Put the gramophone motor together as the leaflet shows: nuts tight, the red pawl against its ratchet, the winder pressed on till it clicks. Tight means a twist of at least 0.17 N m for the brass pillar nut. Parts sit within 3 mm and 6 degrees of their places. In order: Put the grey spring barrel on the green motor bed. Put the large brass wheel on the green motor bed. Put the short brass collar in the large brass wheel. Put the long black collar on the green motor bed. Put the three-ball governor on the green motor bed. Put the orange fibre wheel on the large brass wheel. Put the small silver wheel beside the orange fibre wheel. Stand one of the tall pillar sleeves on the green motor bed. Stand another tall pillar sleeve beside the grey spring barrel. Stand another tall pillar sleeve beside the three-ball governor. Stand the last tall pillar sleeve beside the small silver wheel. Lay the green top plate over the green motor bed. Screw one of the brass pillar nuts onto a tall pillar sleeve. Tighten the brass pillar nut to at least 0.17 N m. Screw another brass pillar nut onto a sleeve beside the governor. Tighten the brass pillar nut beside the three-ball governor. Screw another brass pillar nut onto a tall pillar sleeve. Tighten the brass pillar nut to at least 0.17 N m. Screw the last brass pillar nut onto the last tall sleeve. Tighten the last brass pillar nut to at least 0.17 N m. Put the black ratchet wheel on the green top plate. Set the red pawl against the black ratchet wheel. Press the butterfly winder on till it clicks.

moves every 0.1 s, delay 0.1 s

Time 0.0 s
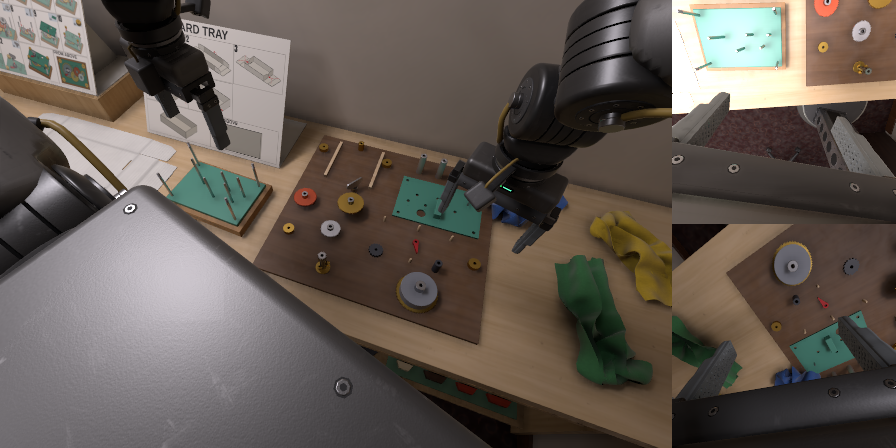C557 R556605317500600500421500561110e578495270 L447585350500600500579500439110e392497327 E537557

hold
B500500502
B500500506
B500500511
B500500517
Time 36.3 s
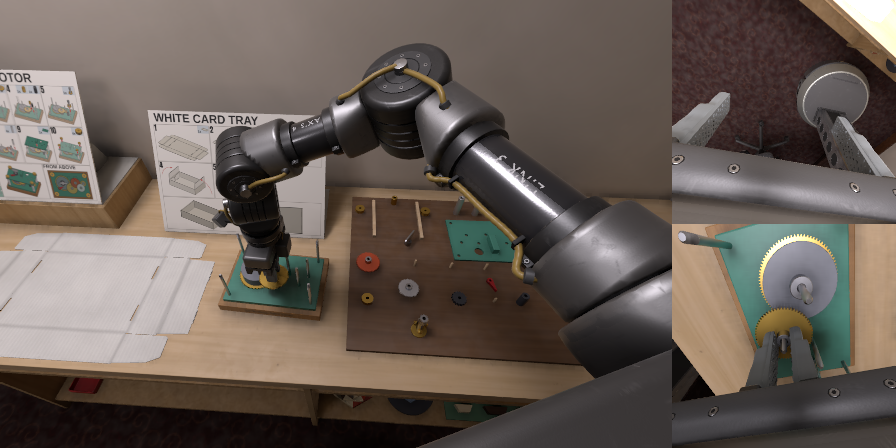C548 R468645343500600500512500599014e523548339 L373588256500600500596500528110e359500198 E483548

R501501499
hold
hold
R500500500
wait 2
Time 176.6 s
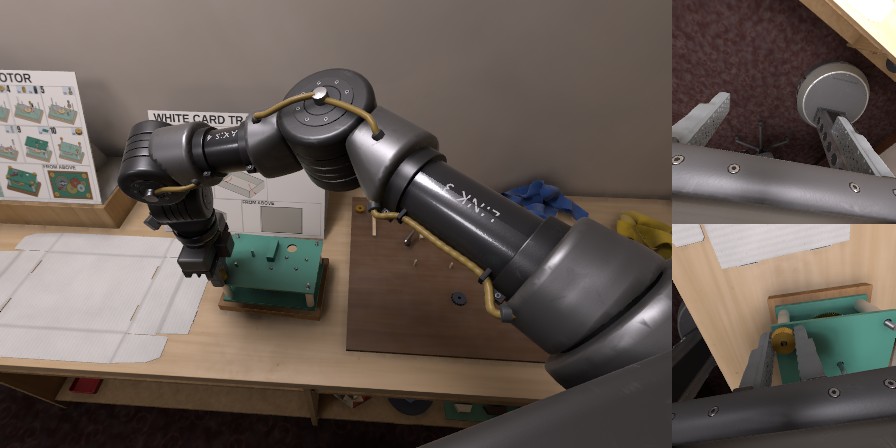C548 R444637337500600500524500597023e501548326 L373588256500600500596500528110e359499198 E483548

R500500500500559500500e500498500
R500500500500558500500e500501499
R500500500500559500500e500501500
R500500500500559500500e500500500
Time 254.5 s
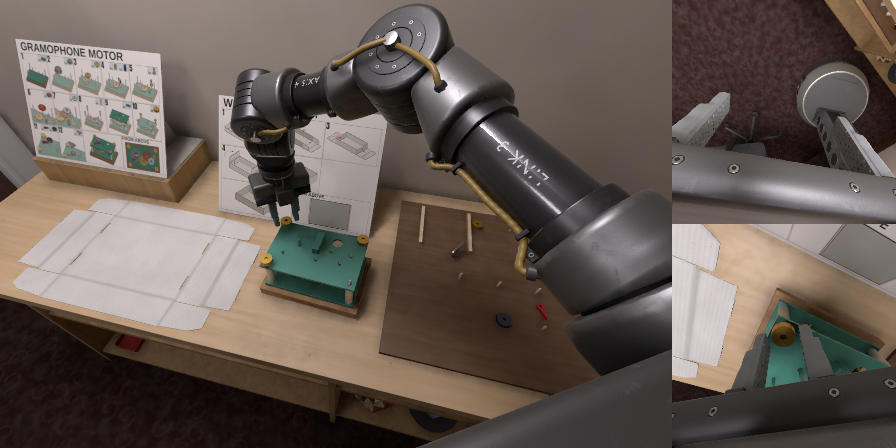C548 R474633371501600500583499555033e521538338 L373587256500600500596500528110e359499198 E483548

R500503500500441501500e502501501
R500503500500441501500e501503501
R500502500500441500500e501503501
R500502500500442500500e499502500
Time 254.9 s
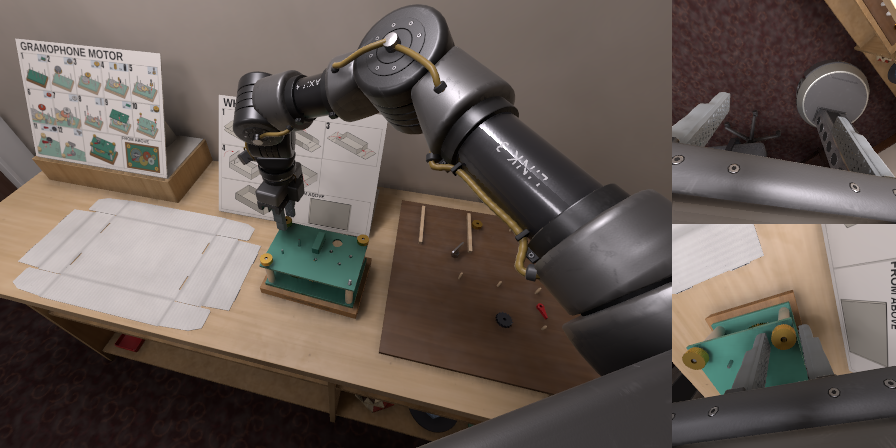C548 R474634371500600500515500599033e521539338 L373587256500600500596500528110e359499198 E483548

R500503500500442500500e500501500
R500502500500441500500e498500499
R500502500500442500500
R500502500500441500500
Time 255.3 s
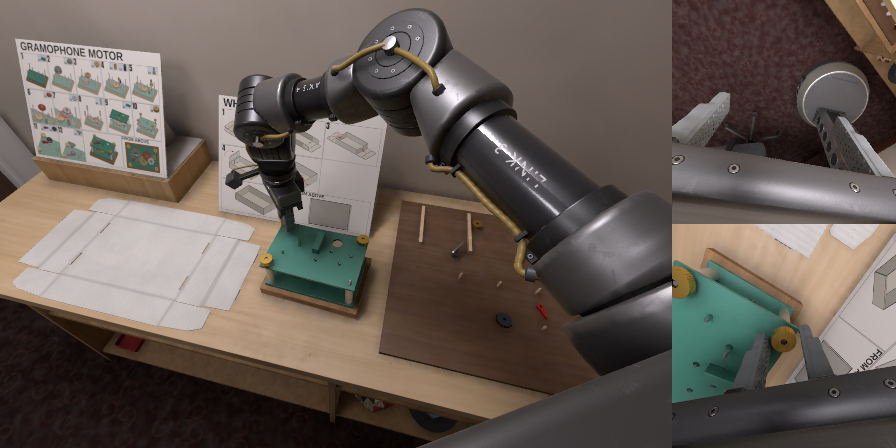C548 R473635371500600500438500578033e521538338 L373587256500600500596500528110e359499198 E483548

R500502500500448500500
R500500500500469500500
hold
hold
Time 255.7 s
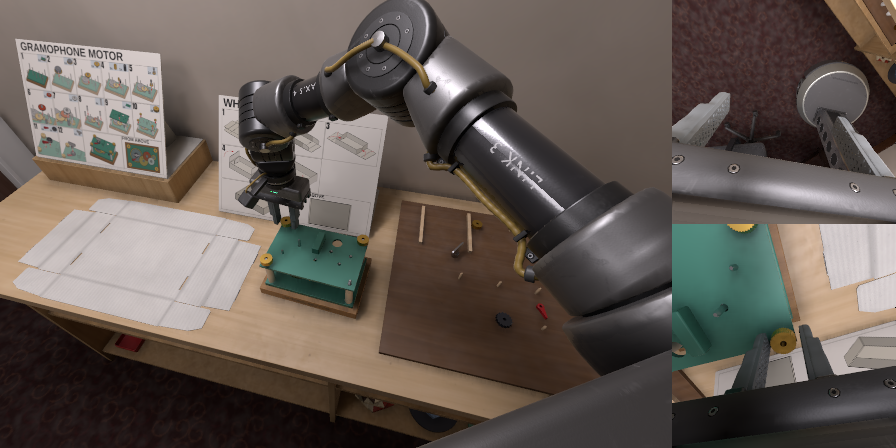C548 R474636371500600500405500531033e519536337 L373587256500600500596500528110e359499198 E483548

R500500501500500500485
hold
hold
hold
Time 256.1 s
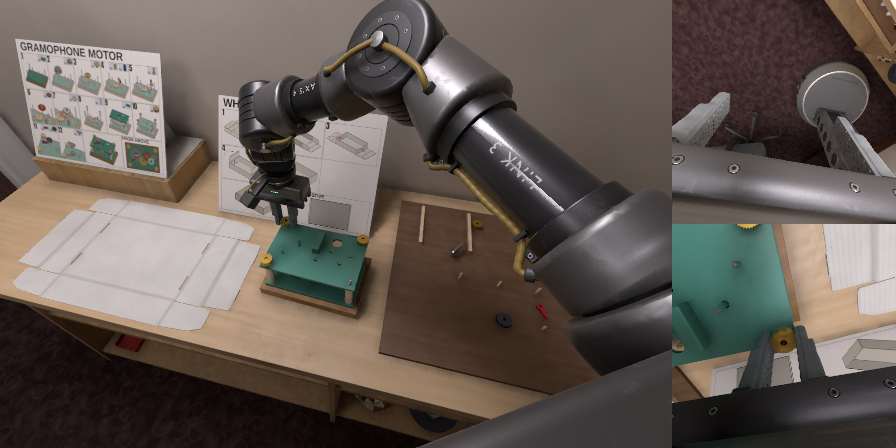C548 R473636371500600500405500531023e519536336 L373587256500600500596500528110e359499198 E483548

R500500500500501500500
R500500500500517500500
R500500500500540500500
R500500500500555500500
R499500500500560501500
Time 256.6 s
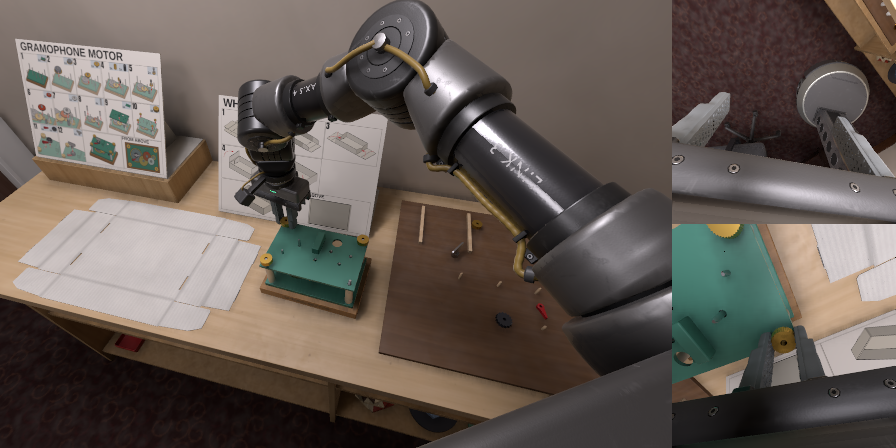C548 R474636371500600500422500562023e520539337 L373587256500600500596500528110e359499198 E483548

R499500500500561500500
R499500500500561500500
R499500500500561500500
R499500500500560501500
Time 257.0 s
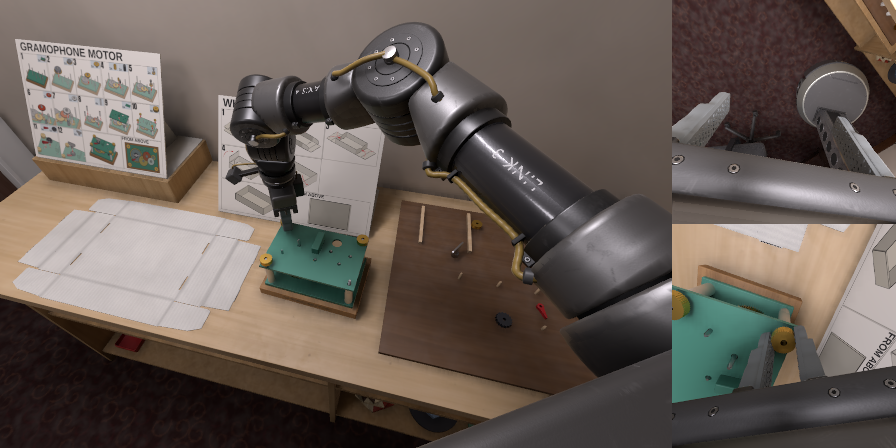C548 R474636371501600500495500600023e521544339 L373587256500600500596500528110e359499198 E483548

R499500501500561501500
R499500501500561500500e500505501
R499500501500561500500
R499500501500561500500e501500501
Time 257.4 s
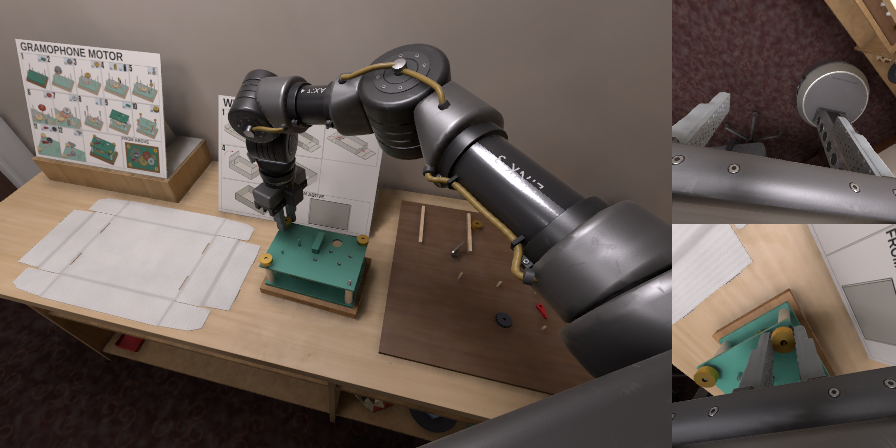C548 R473636371500600499572500569023e522548340 L373587256500600500596500528110e359499198 E483548

R499500501500561500500e501498501
R500500501500561499500e498498499
R500500501500561499500e499500501
R500500501500561499500e499499501
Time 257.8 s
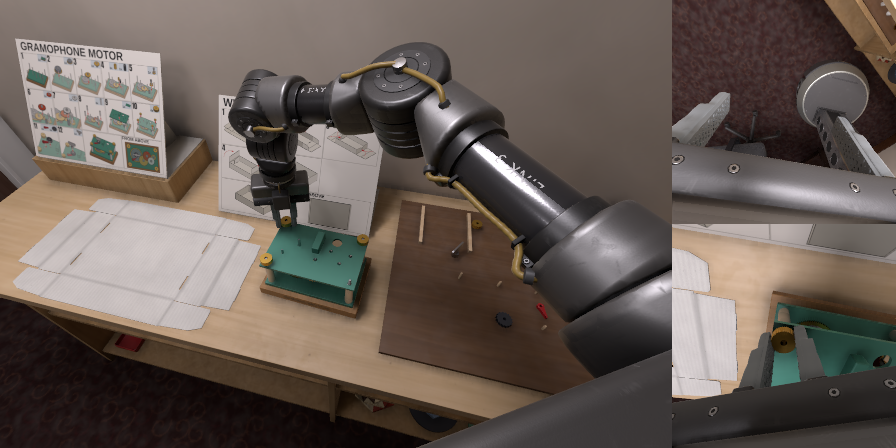C548 R473636371500600499600500491023e522548340 L373587256500600500596500528110e359499198 E483548

R500500501501561499500e499500500
R500500501500560499500e498500499
R500500501500561500500e500498499
R500500501500560500500
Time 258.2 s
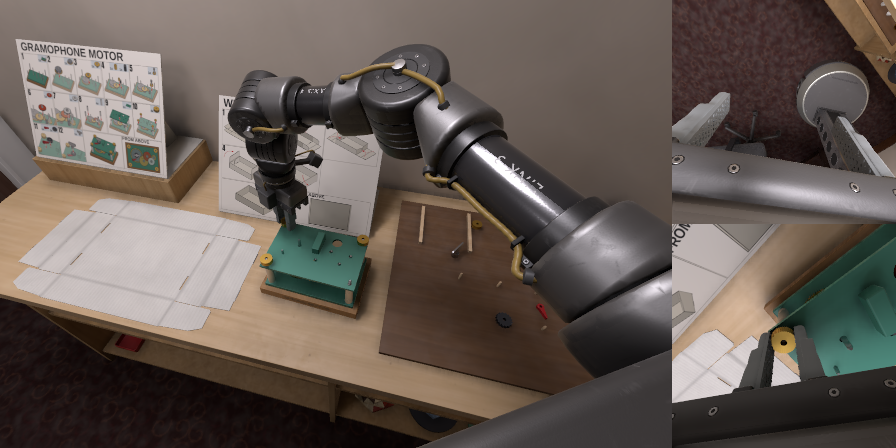C548 R473636371500600499558499418023e523547340 L373587256500600500596500528110e359499198 E483548

R501500501500560500500e500502500
R501500501500560500500e500499500 Le500500500
R501500501500561500500e501497500
R501500500500561499500e500500500 Le503504498
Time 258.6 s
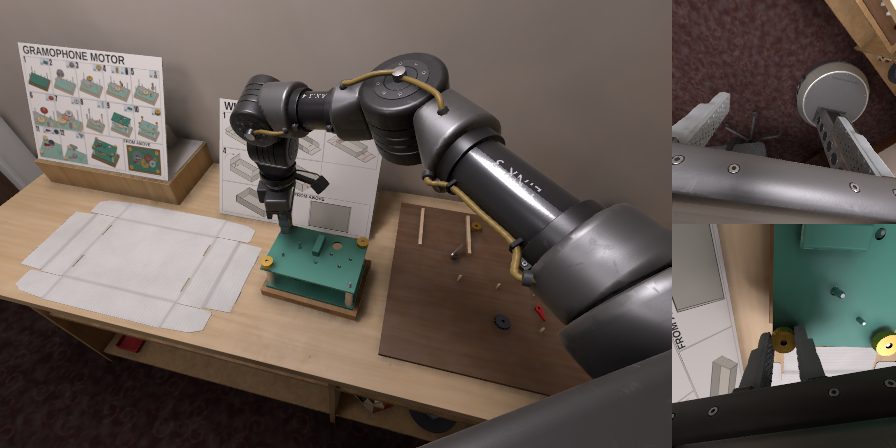C548 R473637371499600500476500403023e523549340 L373588256500600500596500528110e359500198 E483548

R501500500500560499500e499499500
R501500500500560500500e501500500
R501500500500543500500
R500500500500520500500
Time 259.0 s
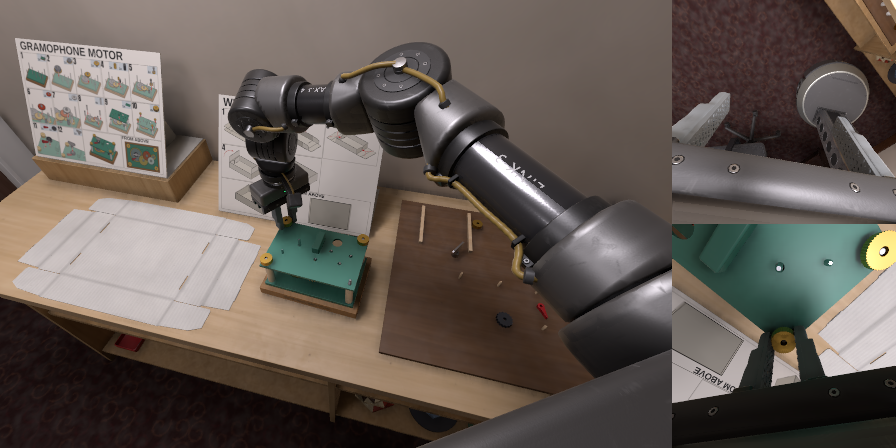C548 R473636371500600500412500452023e523548340 L373587256500600500596500528110e359499198 E483548

hold
hold
R500500500500500500510
R500500500500500500509
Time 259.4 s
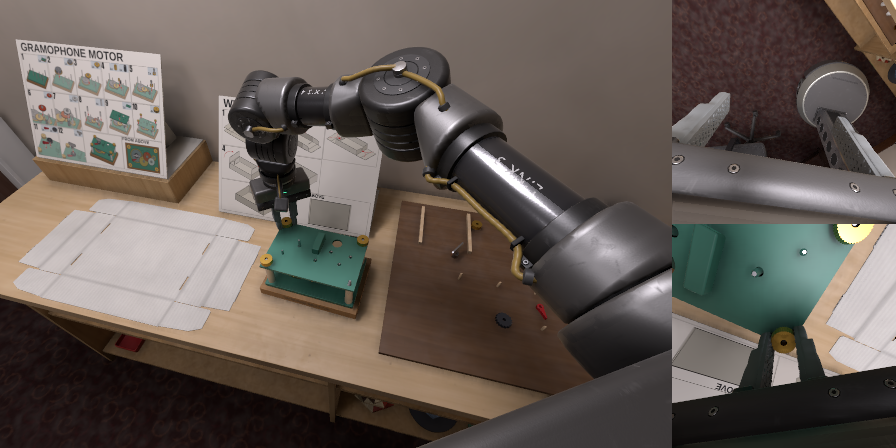C548 R473636371500600500408500461023e523548340 L373587256500600500596500528110e359499198 E483548

hold
hold
hold
R501500500500484500500
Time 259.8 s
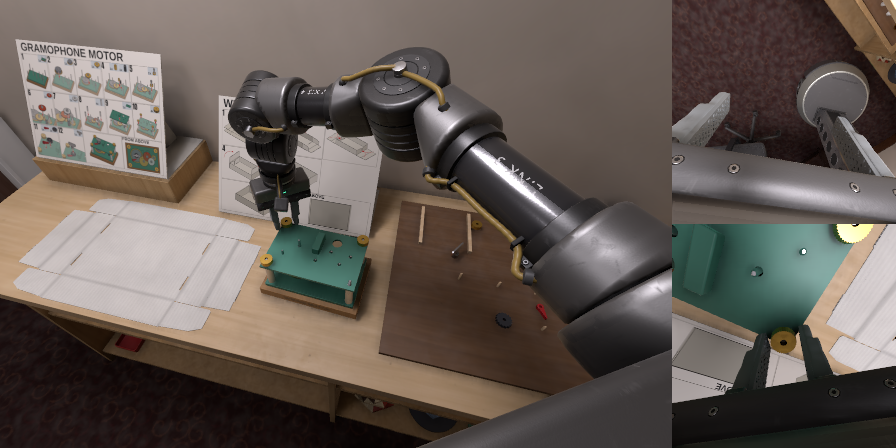C548 R473636371500600500408500461032e523549339 L373587256500600500596500528110e359499198 E483548

R501500500500462500500
R500500500500447500500
R500499500500443500500
R500500499500443500500e495485496
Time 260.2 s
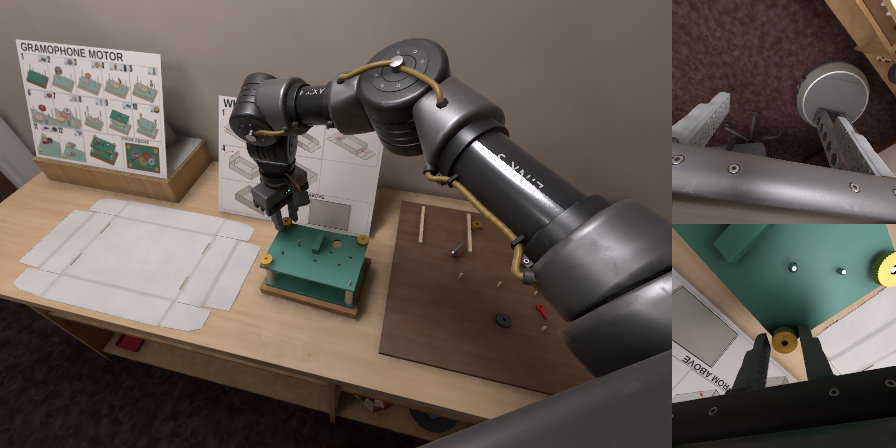C548 R473636371500600500451500413032e522545339 L373587256500600500596500528110e359499198 E483548

R500500499500444500500
R501499500500443500500e496492497
R501499501500443500500e499496499
R500500500500443500500e500500500
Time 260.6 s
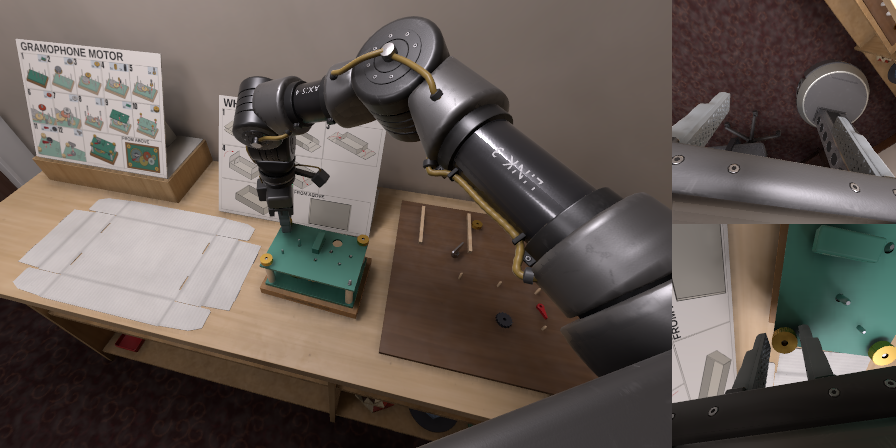C548 R474636371500600500528500404032e521541338 L373587256500600500596500528110e359499198 E483548

R500500500500442500500e500500500
R500500500500442500500e501503501
R500500500500442500500
R500500500500444500500e500499500
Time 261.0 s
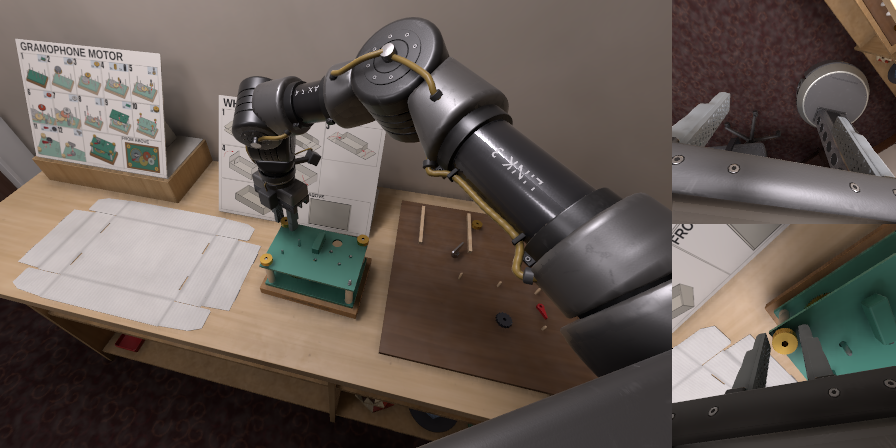C548 R473636371500600500589500455032e521541338 L373587256500600500596500528110e359499198 E483548

R500500500500443500500e500500500
R500500500500443500500e502501501
R501500500500443500500e502500501
R501500500500443500500
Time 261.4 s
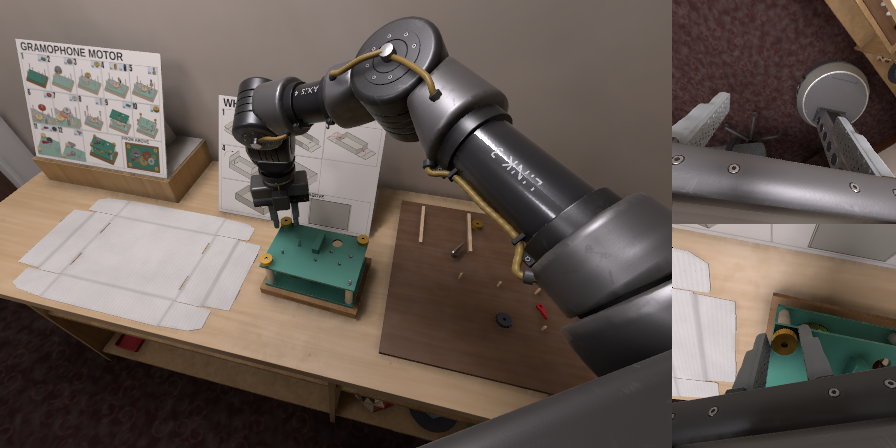C548 R473636371500600500594500534032e521541338 L373587256500600500596500528110e359499198 E483548

R500500500500443500500e502500501
R500499500500442501500
R500500500500443501500e502501501
R501500500500443500500e502500501
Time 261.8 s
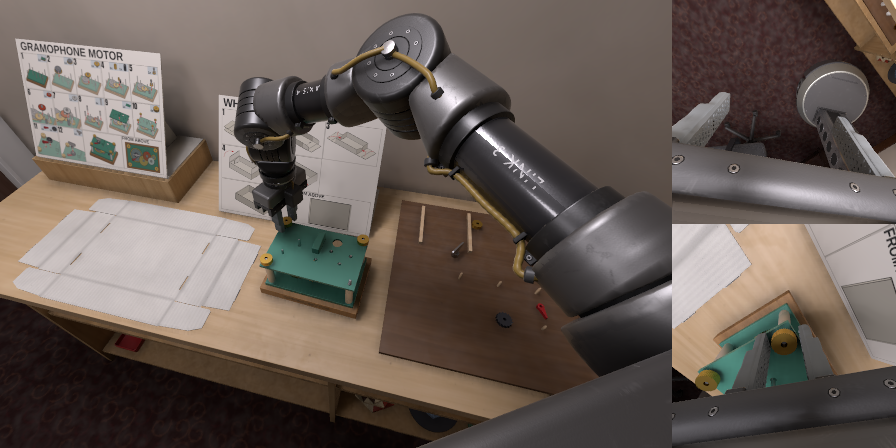C548 R474636371500600500540500592032e521540338 L373587256500600500596500528110e359499198 E483548

R500500500500443500500e501503501
R500499500500443500500
R500500500500443500500e500500500
R500500500500443500500e500501500
